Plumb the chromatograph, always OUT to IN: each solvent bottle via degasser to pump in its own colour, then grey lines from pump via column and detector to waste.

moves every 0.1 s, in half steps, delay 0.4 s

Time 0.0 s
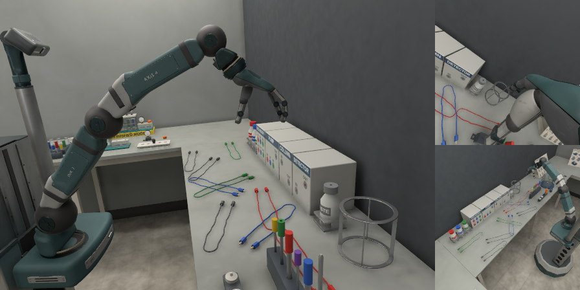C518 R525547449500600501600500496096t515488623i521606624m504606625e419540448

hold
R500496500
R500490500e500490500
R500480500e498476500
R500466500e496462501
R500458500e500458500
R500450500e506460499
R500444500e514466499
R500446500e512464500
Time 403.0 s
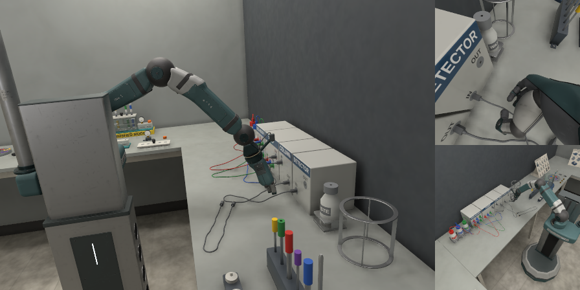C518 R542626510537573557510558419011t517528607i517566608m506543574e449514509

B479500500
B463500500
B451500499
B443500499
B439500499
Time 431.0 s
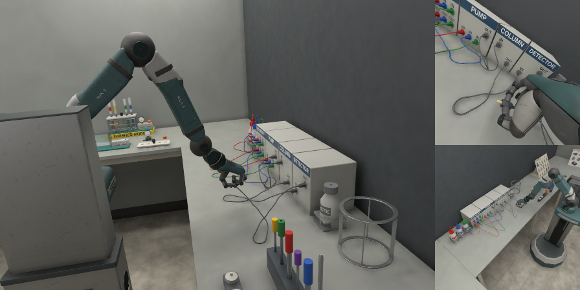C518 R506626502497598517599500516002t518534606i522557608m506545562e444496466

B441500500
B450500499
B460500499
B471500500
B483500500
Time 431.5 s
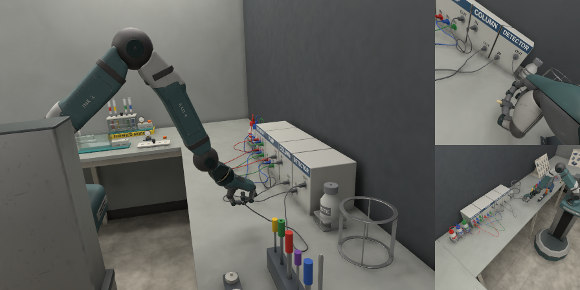C518 R512626467497598518599500516002t518534606i522557608m506545562e449496432

hold
hold
hold
Rt504511495i499488493
hold
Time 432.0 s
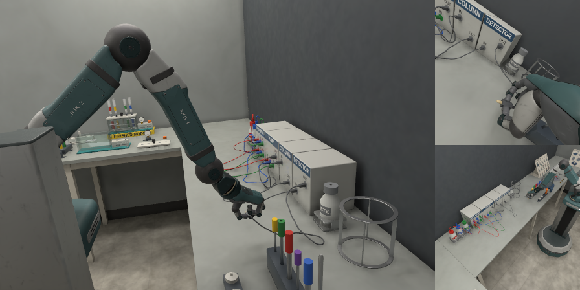C518 R514626451497598518599500516002t518534606i522557608m506545562e452496419

hold
Rt501512494i500489494
hold
hold
R504496501499496496500
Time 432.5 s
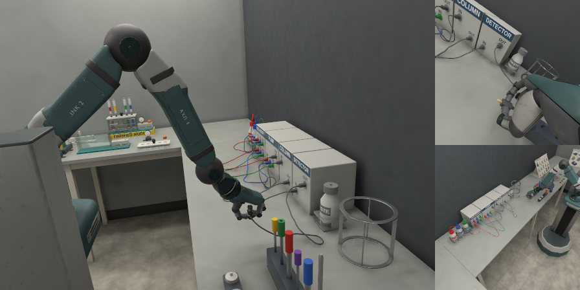C518 R514626451497598517599500516002t520534606i520557608m506545562e452496419

R511490506496490491500
R520484508493484483500
R529478511492480477500
R531476512489478474500
R533476514489478472500
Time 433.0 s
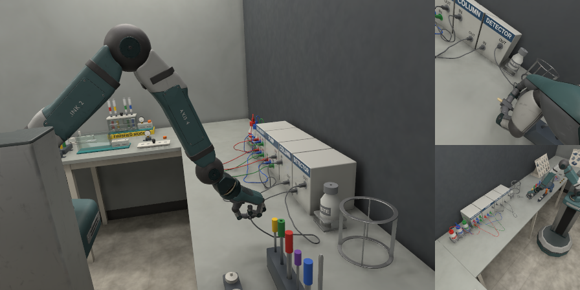C518 R515625452499599517598498518002t521534606i519557607m506545562e451496419

R533476514487478472500
R533476514487478472500
R531476512486480470500
R531476512484480470500
R531476512484482470500
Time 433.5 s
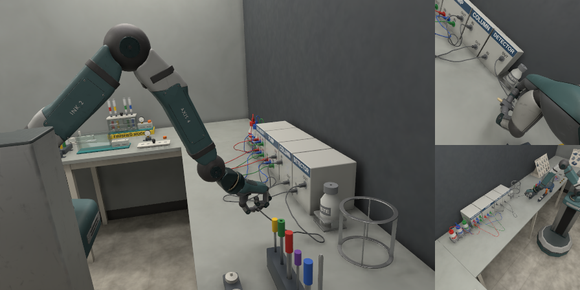C518 R523620454518598509591480536002t521534606i519557607m506545562e451496420

R533478514484482470500t499512494i502490495
R537478515484484468500t499513493i502489494
R541478515484484468500t499512494i502490494
R543478514482486469500t500514492i503488492
R546478516482488469500t500512494i502490494
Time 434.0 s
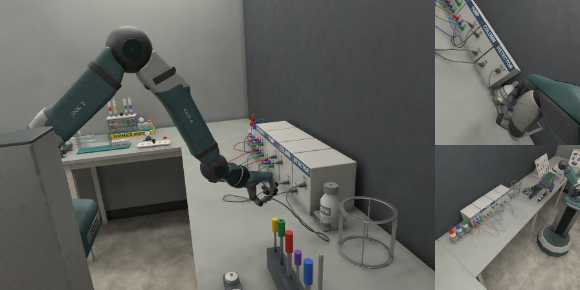C518 R533613457542591501575464555002t521534606i519557607m506545562e452498421

R552478517482488469500
R556480516482490469500t500513493i502489494
R560480517482492467500t501515491i503486492
R562480517482492467500t501518489i503484490
R562482517480494467500t501520488i504483489
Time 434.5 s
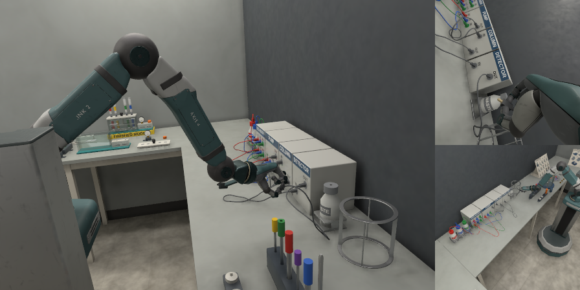C518 R545607461566575495556456570002t519534606i519557607m506545562e456502423

R563482519480496467500t501519489
R563482519480496467500
R563482519480498467500
R563482519480498467500
R563482519480500467500t502521487i504481487
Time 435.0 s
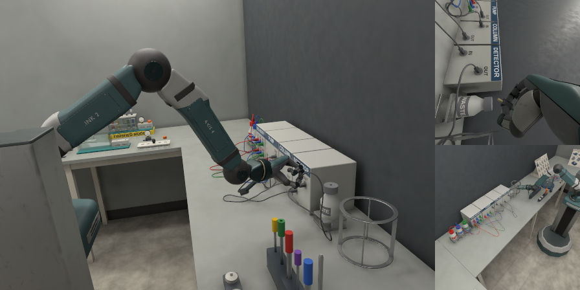C518 R562601465585552488538456582001t518535606i519557607m506545562e462512425

R558492517482502471500t503523485i505479485
R547508513485502474500
R530526511491502483500
R511538506497500493500
R501530504t502521487i505480487
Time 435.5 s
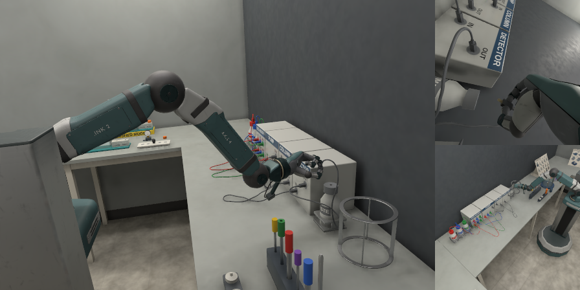C518 R579595470596523482525463590001t518535606i519557607m506545562e468526428

R498514502t501517490i504483490m500500499
Rt501513492i503487492m500501498
R500500500t500510494i502489494m500500499
hold
Rm500499501
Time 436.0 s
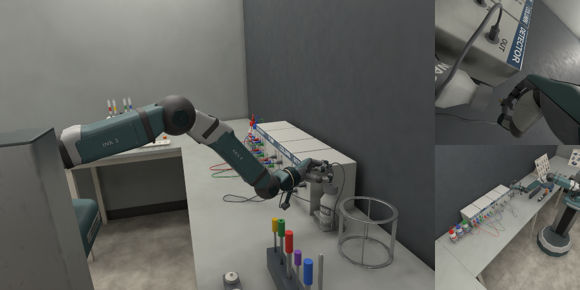C518 R585601471597512481522466591001t518535606i519557607m506545562e471537429

R500500500496500501500
R500500500487500505500
R500500500479500510500
R502500500472500513500
R502500500472500515500
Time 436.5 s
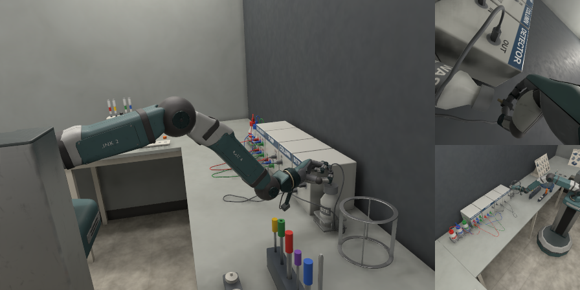C518 R585601471597512481522466591002t518534606i518557608m506545561e471537429

R502502500478500512500t501513493i503487492m500500501
R502500500485500507500t500511495i502489494
R500500500493500503500
R500500500498500502500
hold
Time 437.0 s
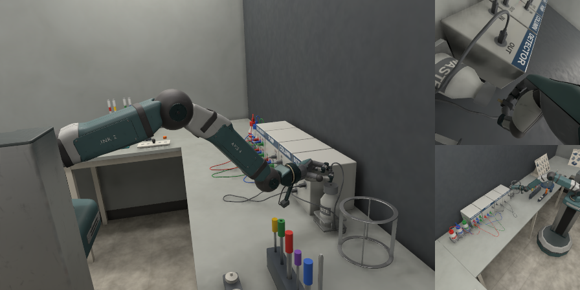C518 R585602471596517478524488596002t518534606i518557608m506545562e470531429

hold
R500508500504500499500
R498516502506500499500
R498520502
R500516502502500500500
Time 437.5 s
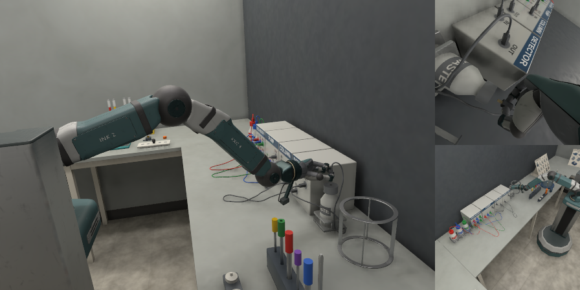C518 R585602471596518477524493597002t517534606i518557608m506545563e469530429

R500512500
R500510498
R500508500
Rt501513493i502488493
Rt502515491i503486491
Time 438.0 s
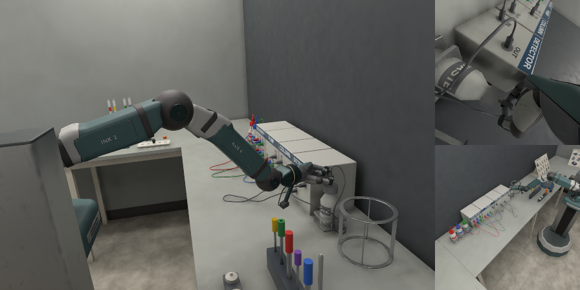C518 R585606471596519478525490596002t517534606i519557608m506545563e470534429

R500504498t502517490i501484489
Rt503518489i498483488
R498502500t505520488i503480486
R501508504t505522486i504478484
R501510504
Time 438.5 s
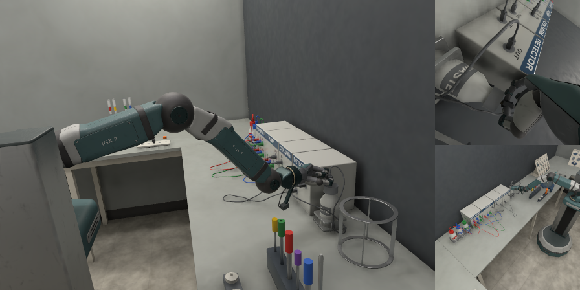C518 R585607472596519478524490596000t516536605i522557608m506545563e470535429

R500512502
hold
R500510500
hold
hold
